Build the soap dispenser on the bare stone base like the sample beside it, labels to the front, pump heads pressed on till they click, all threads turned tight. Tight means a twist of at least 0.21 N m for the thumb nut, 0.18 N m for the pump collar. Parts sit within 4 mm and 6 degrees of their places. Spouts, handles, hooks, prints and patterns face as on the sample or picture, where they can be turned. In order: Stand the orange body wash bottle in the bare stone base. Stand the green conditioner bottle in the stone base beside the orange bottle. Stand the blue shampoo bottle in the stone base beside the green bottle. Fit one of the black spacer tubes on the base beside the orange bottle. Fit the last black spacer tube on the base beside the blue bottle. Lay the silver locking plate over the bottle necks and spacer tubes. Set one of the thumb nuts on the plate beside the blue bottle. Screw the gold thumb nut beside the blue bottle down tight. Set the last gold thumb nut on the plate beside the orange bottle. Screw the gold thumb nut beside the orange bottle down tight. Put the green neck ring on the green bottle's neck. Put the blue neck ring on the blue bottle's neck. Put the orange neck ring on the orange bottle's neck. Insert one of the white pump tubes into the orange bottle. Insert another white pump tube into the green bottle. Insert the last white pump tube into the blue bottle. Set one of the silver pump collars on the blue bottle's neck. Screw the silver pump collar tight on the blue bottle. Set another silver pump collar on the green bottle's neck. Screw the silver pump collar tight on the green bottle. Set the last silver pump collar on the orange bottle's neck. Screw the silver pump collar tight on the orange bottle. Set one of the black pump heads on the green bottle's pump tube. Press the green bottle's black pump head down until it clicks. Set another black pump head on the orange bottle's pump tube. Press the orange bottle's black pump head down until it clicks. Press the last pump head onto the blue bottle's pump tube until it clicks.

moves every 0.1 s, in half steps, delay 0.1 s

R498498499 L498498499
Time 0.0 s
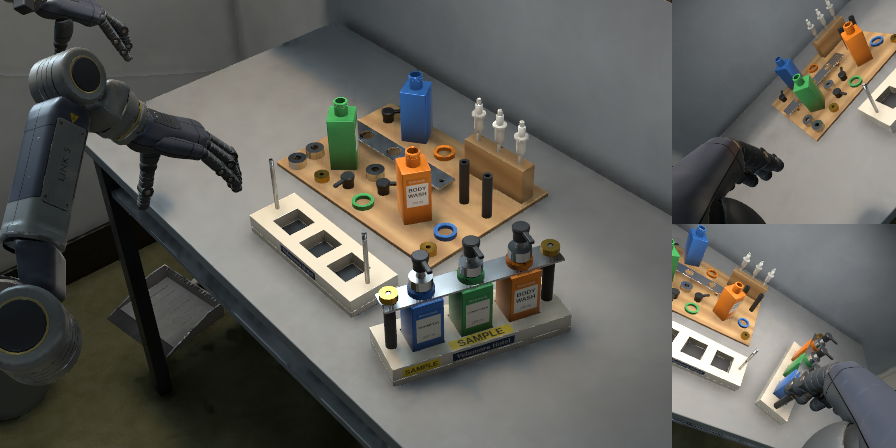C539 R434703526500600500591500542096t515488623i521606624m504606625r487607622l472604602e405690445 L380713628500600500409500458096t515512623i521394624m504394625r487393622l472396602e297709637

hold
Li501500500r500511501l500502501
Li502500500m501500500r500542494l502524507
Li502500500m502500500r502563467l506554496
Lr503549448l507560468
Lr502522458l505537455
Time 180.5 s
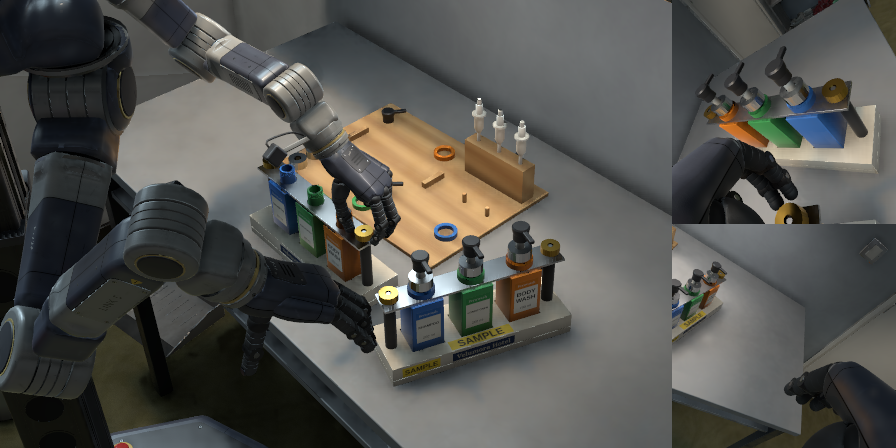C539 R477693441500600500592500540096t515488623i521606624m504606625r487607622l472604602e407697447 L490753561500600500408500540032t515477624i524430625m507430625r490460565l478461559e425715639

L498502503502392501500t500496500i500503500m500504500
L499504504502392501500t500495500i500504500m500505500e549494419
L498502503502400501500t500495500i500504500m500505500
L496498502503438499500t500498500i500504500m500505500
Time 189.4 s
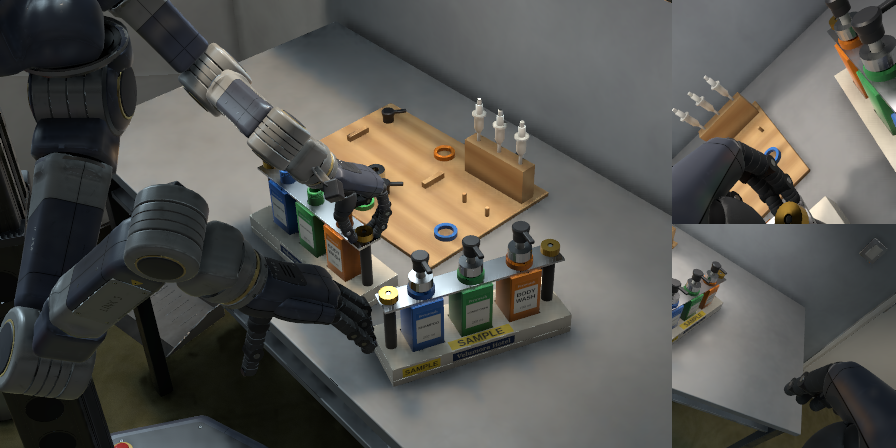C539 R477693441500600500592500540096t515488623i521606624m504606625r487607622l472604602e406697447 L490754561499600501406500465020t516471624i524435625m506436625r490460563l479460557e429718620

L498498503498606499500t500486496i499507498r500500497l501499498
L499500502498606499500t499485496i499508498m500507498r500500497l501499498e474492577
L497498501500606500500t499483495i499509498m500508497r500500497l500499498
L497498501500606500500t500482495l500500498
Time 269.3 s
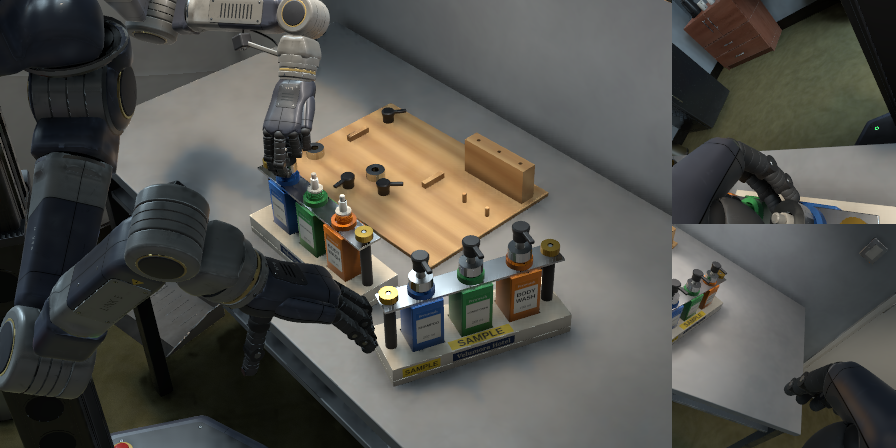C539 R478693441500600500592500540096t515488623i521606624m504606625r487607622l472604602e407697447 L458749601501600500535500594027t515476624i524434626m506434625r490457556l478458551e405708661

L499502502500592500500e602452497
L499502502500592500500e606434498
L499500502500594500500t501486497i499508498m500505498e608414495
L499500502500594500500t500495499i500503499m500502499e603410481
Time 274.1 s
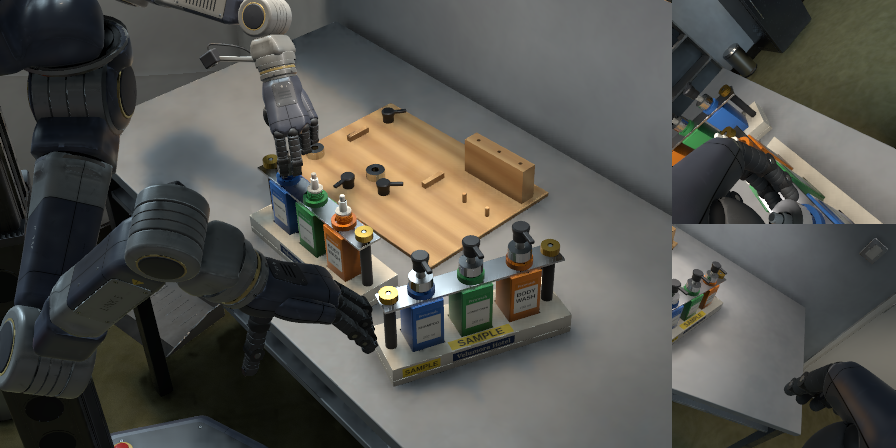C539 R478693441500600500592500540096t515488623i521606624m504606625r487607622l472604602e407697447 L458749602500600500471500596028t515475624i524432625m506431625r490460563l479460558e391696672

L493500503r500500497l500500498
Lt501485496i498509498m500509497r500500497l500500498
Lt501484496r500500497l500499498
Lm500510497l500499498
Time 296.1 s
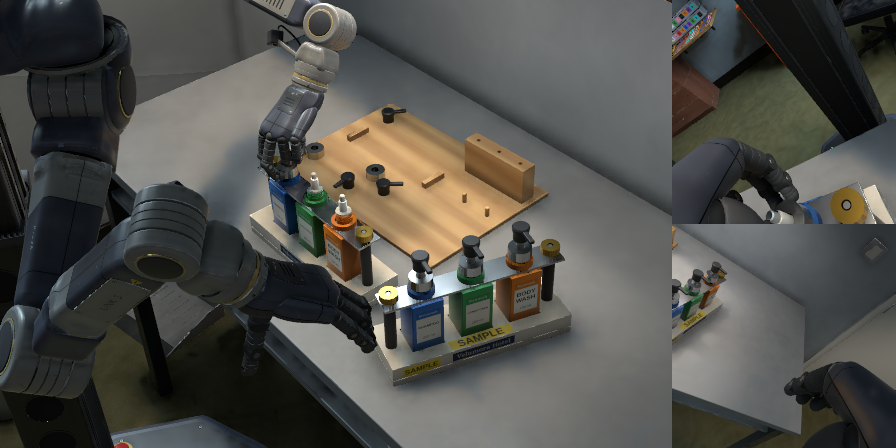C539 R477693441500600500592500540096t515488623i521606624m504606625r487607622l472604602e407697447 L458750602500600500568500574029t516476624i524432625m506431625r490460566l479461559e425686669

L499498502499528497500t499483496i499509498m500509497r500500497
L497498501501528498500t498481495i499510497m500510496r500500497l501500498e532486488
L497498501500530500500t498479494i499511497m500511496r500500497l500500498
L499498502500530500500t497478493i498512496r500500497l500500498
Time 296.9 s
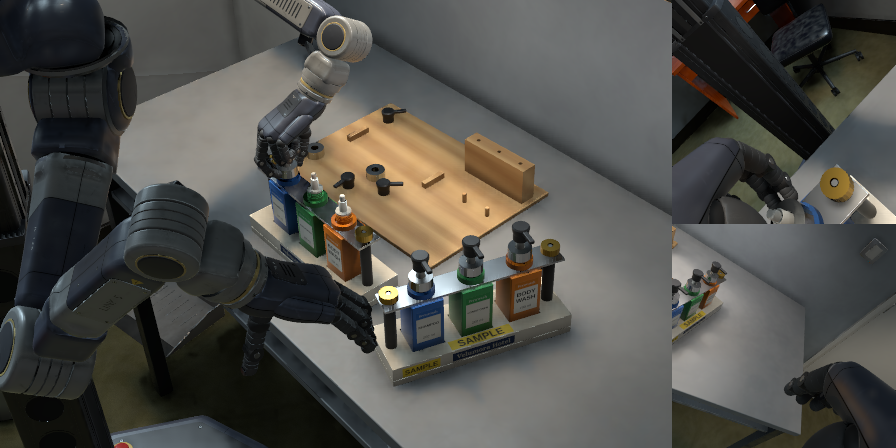C539 R477693441500600500592500540096t515488623i521606624m504606625r487607622l472604602e407698447 L459751601500600499593500537026t520474624i523432625m505434625r490460558l479460553e437683663

hold
Lt492478493r500499499l500499499
hold
Lt494483495i499511497m501507497
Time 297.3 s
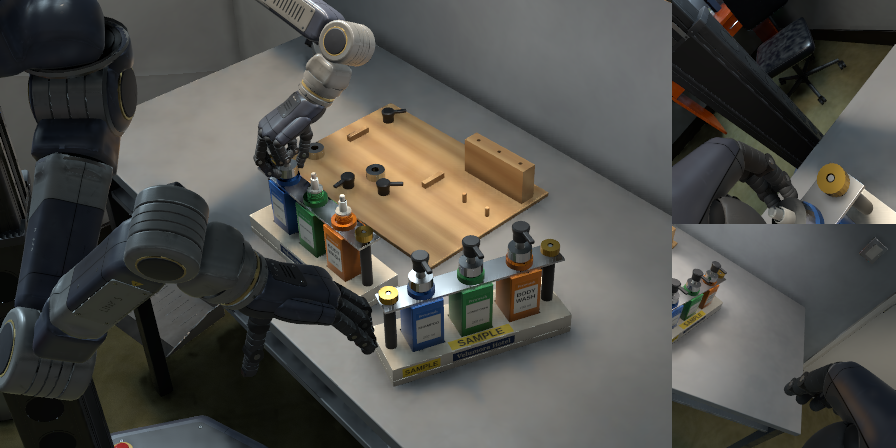C539 R477693441500600500592500540096t515488623i521606624m504606625r487607622l472604602e407698447 L459751601500600499595500532026t518474624i523432625m505434625r490459557l478459551e437683663

L496498502500500500500t498493498i500504499m500503499
L496498502500498500500t501501500i500499500m500499500r500501500l500501500
Lt501502500i500498500m500498500
L498500503500496500500t500503500i500497500m500497500
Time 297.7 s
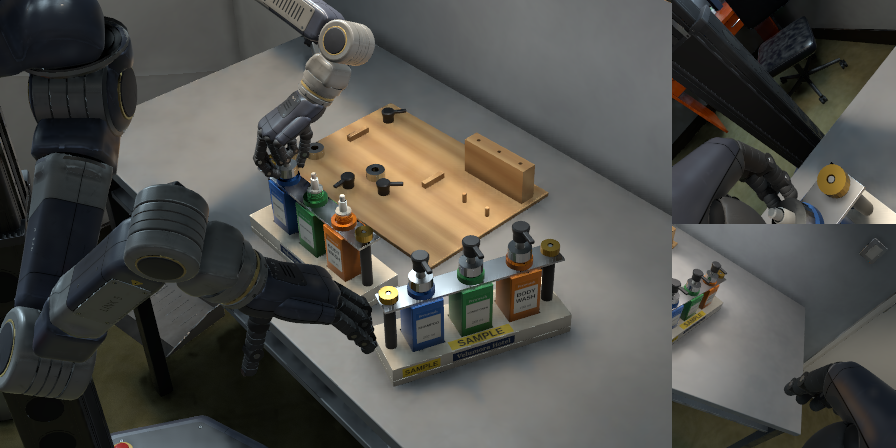C539 R477693441500600500592500540096t515488623i521606624m504606625r487607622l472604602e407698447 L459750602500600499595500533030t519476624i523430625m505432625r491459557l478459551e437683663

L499500502500486500500t500503500i500496500m500496500e493496507
L497500501500476500500t498503500m500494500r500501502l500500503
L496498502501470498500t497503500m501496500r499499505l501501503
L497498501500466500500t496496500i500504500m501504500r499500509l501501508
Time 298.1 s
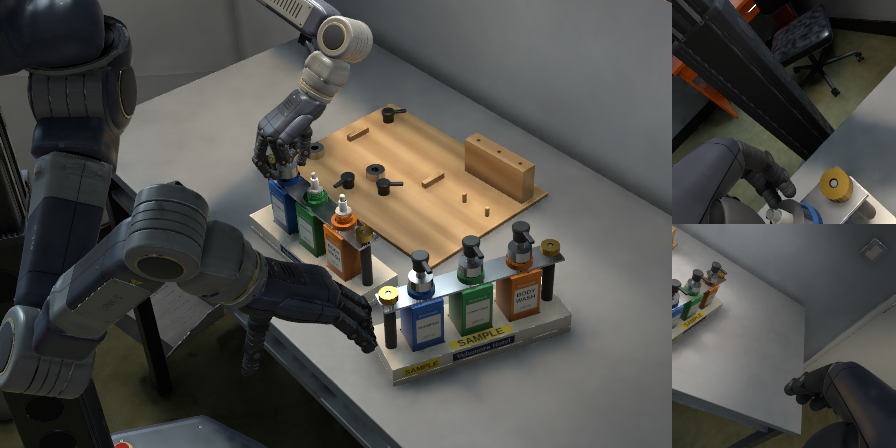C539 R477693441500600500592500540096t515488623i521606624m504606625r487607622l472604602e407697447 L458750602500600500588500547039t517480624i523426625m505426625r490460559l478460553e434683665

L499500502500476500500t498495500i500505500m501505500r500500507l501501506
L497500501500490500500t499495500i500505500m500505500
Lt500501500i500505500
L499500502498502499500t500501500i500505500m500500499
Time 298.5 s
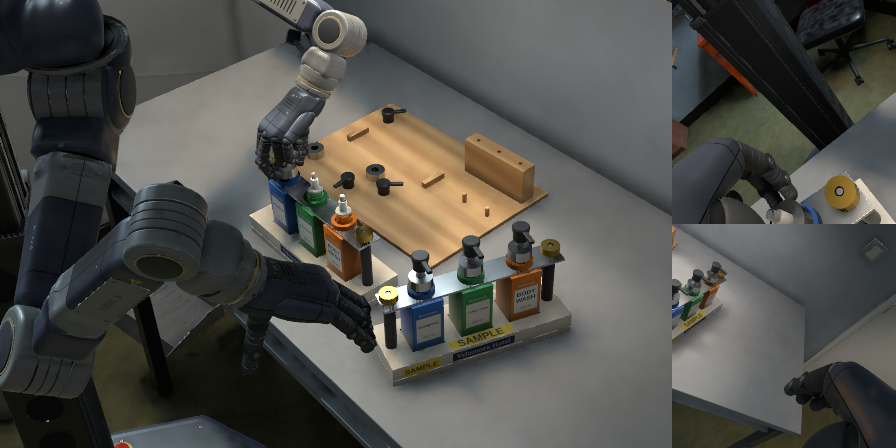C539 R477693441500600500592500540096t515488623i521606624m504606625r487607622l472604602e407697447 L458750602500600500582500557031t515477625i523431626m506430625r490460566l479461559e431685667

L499500502498512499500t500495499i500502499m500502499
L499500502500522500500t501485496i500504498m500506498r500500498l500500498
L499500502500526500500t501483496i499505498m500507498r500500497
L497498501500524500500t500488498m500505499l501500497e525488488
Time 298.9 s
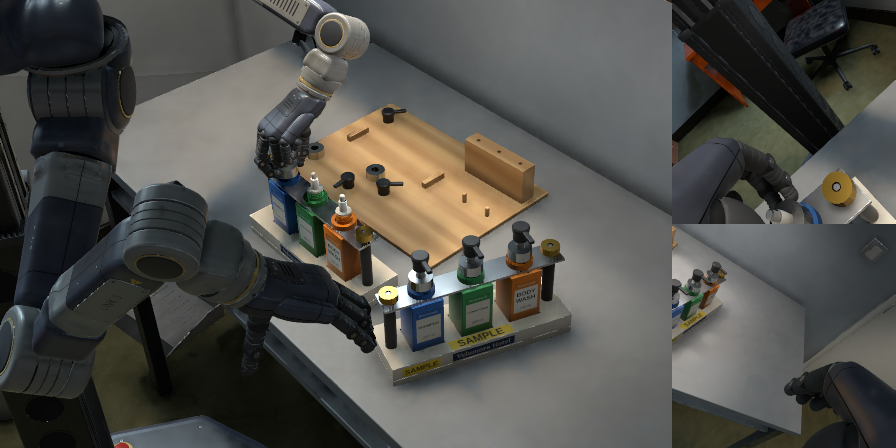C539 R477693441500600500592500540096t515488623i521606624m504606625r487607622l472604602e407697447 L459751602500600499589500545028t516475624i524432625m506432625r490460564l479461558e434684665

L497498501500524500500t499487497i499507498m500507498r500500497
L497498501500526500500t498485496i499509498m500508498r500500497l501499498
L497498501500526500500t498482495i499510498m500508497r500500497l500500498
L498500503500526500500t497479494i499511497m500509497r500500497l500500498
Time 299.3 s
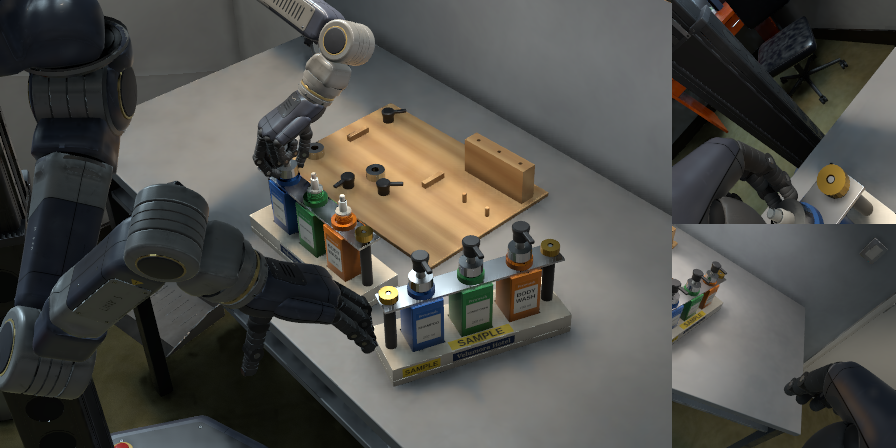C539 R477693441500600500592500540096t515488623i521606624m504606625r487607622l472604602e407698447 L459750602500600500595500530027t519475624i523432625m506433625r490460561l479460555e438682663

L498500503500526500500t495477493i499512497m500510496l500500498
L497498501501526498500t494478493r500499497l500499498
L497498501501526498500l500499498
L497500501500526500500t493478493e520488485
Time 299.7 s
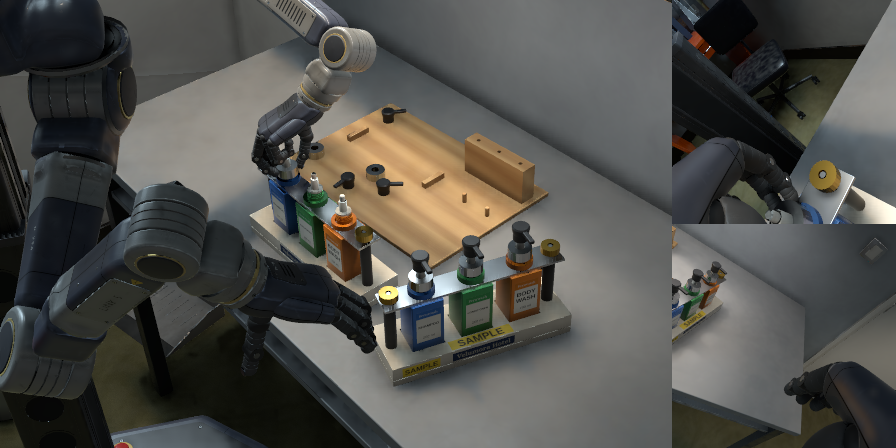C539 R477693441500600500592500540096t515488623i521606624m504606625r487607622l472604602e407698447 L458750602500600500599500512026t520474624i523434625m506433625r491459558l479460553e441681660

L497500501500516500500i499510497r499499499l500499499
L497498501500506500500
Lt491479493r499499499l500499499
hold
Lt493483495i499507498m501509497r500499499
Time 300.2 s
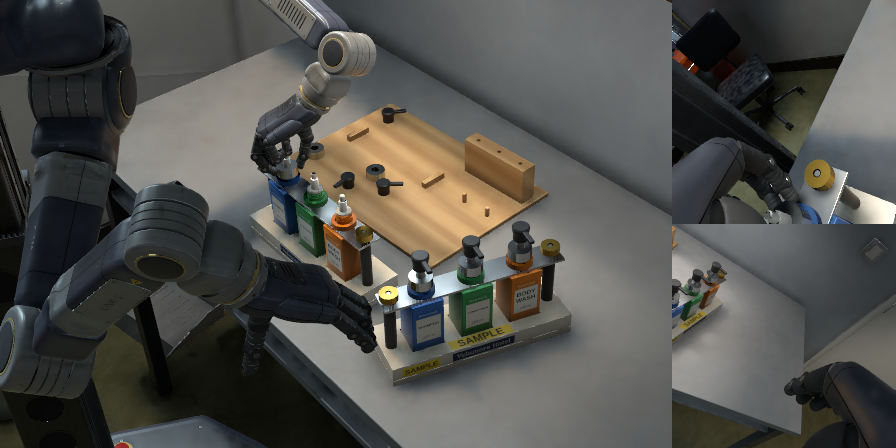C539 R477693441500600500592500540096t515488623i521606624m504606625r487607622l472604602e407697447 L458750602500600500600500503026t521474624i524434625m506432625r490458556l478458551e444680658

Lt497493499i500503500m500503499r500499500
L498500499500500500500t500501500i500499500m500499500r500500501l500500501
Lt500502500i500498500m500498500
L497500501500502500500t499503500i500497500m500497500r500501500
Lt499504500i500496500m500496500
L499496502t496505500i500494500m500495500r500500502l501502502
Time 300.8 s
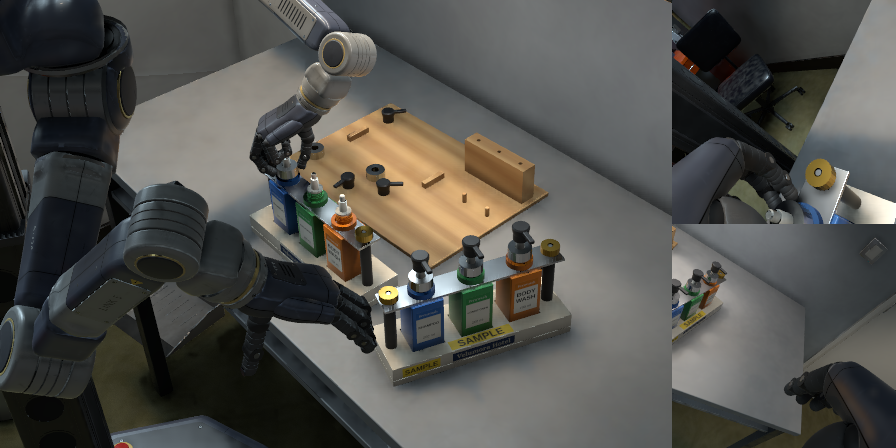C539 R477693441500600500592500540096t515488623i521606624m504606625r487607622l472604602e406697447 L458751602500600500600500502033t521478624i524430625m505429625r490459557l478458552e444680658

L499476504t496504500m501496500r500501506l500501503
L498452510498494499500t496503500i500497500l501502505
L500452532498472499500t497501500
L503466556500452500500i500499500m500499500r500500502l500500503e447484556
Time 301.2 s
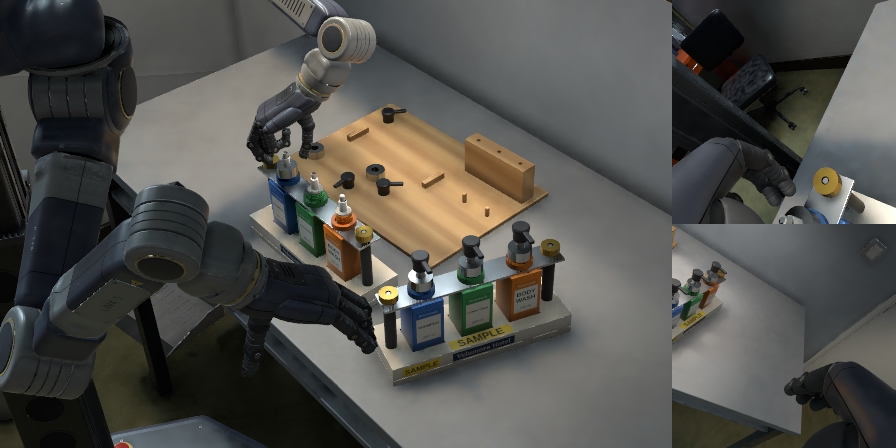C539 R477693441500600500592500540096t515488623i521606624m504606625r487607622l472604602e406697447 L459744603500600499600500507041t517482624i524425625m506425625r490460562l478460556e443678660

L504492571500440500500r500500502l500500502e431494557
L506512575500436500500r500500502e421508550
L506522572500436500500r500500502l501500501e421514540
L505524569500438500500r500500502l501500501e424514532
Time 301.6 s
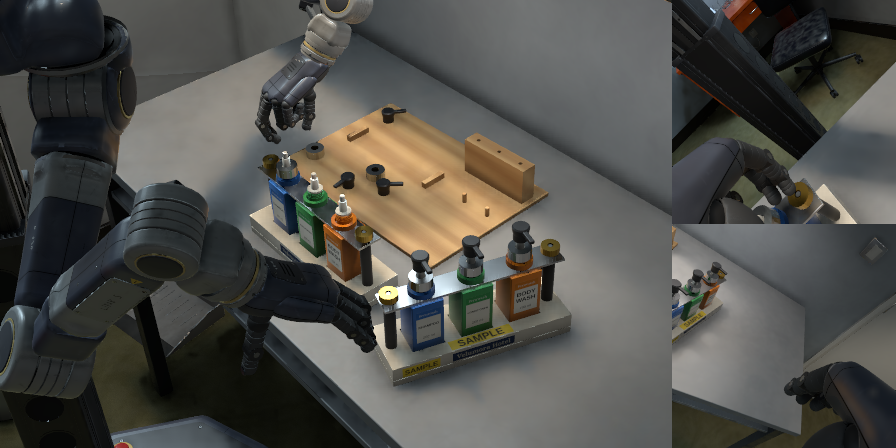C539 R477693442500600500592500540096t515488623i521606624m504606625r487607622l472604602e407697447 L461744620500600500583500555042t515482624i524425625m506424625r490460565l478461559e424678674

L504524571500438500500e424516525
L506522572500436500500e426514519
L506522572500436500500e429512514
L506522572500436500500
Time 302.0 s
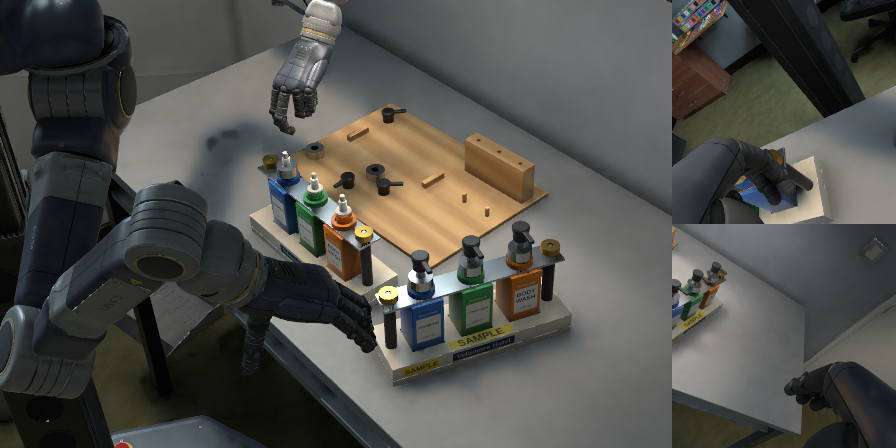C539 R477693441500600500592500540096t515488623i521606624m504606625r487607622l472604602e407697447 L462748634500600499552501585042t515482624i524425625m506424625r490460566l479461559e411680678

L506522572501438498500
L505524569503438499500
L505538569502438501500e450518495
L505554567500440500500e458524490
